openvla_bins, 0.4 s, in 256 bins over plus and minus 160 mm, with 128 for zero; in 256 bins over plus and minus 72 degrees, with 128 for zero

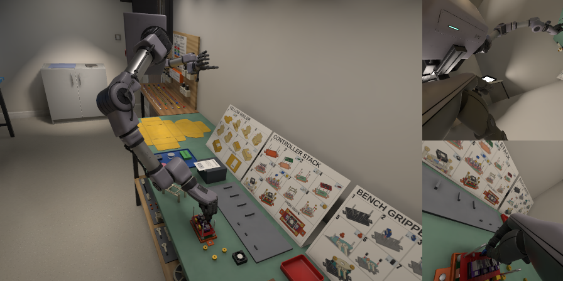R -8 288 931, 7 97 21, 98 -3 -19, 0, tips 13 43 124, 21 50 126, 5 44 67, -12 41 60, -27 39 54. L 6 -436 1407, 88 9 -46, 46 4 89, 96, tips 15 12 123, 26 -105 124, 5 -106 125, -16 -106 122, -40 -102 103. Base. Camera 727, 7 -89 -44

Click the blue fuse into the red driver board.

131 122 123 128 128 128 0 128 128 128 128 128 128 128 128 128 128 128 128 128 128 128 128 128 128 128 128 128 255 128 128 128 128 128 128 128 128 128 128 128 128 128 128 128 128 128 128
